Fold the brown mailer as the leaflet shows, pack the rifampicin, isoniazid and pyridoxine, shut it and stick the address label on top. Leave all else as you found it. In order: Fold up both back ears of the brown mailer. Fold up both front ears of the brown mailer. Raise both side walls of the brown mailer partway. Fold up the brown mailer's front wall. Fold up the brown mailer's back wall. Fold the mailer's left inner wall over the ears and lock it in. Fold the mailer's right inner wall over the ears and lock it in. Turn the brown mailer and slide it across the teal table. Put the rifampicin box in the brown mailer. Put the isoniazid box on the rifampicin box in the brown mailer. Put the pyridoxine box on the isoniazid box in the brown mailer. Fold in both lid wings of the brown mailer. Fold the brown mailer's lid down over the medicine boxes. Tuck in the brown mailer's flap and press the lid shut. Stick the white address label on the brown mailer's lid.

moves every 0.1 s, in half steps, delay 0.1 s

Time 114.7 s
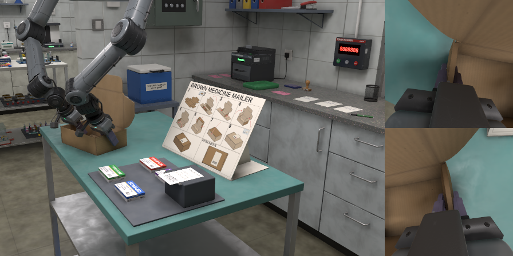C518 R419636626533584544577503436023e446527577 L379640665534585541577500436013e326532683

hold
R516506506
R506498500498504492490
R506494498
R503494497
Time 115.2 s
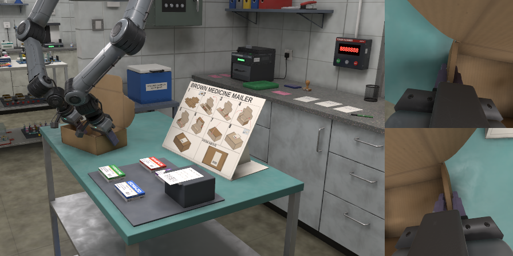C518 R420635626535583544577502436019e445527577 L379640665534585541577500436013e325532683

R508496498
hold
R508498500499502496506
hold
hold
hold
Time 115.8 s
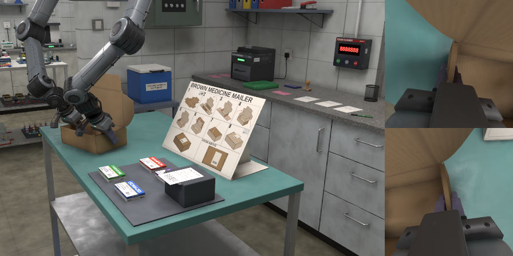C518 R420635626535583543576501436017e445527577 L379640665535585541577499436014e325532683

hold
hold
R506500498498502499490
R506498498497502497500
R506496498
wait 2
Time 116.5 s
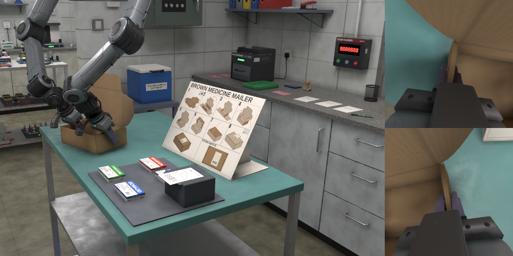C518 R420634626536583543576500435015e445526577 L379640665535585540577499436014e325532683

R506500498499500498492
R508506498497500497492
R508510498496502495493
R508512498496502495500
R510512497494502495500
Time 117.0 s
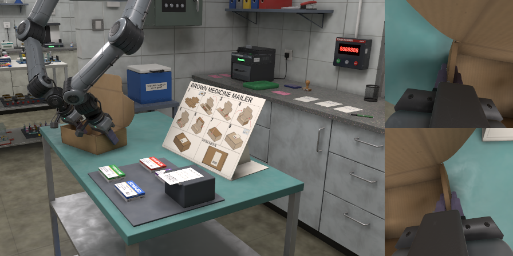C518 R421636626537583542577499436014e444527578 L379640665534585541577500436014e326532683

R510514497493502492500 L501510504
R510516497491502490500
R510520497491502492500
R511524495491502492500
R511528495493502490500
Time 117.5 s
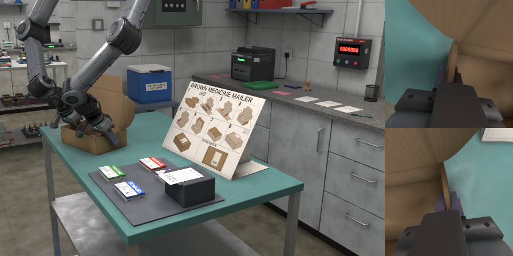C518 R421637625539583539577494436015e442527579 L379640665534585541577500436013e326532682

R512528497493504490500
R510526499496504495500
R508526500501502498500
R507526502504502499500
R505526503504502499500
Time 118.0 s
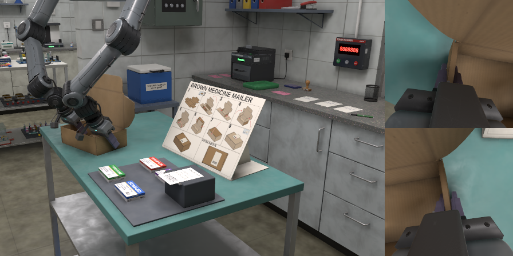C518 R421639625538584539576496435015e441528581 L379640665534585541577500436013e326532682

hold
hold
R507522504502500493500
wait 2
R504508505506500498500e496508516 L499504502
R502498508509500502500e507506504 L499498504
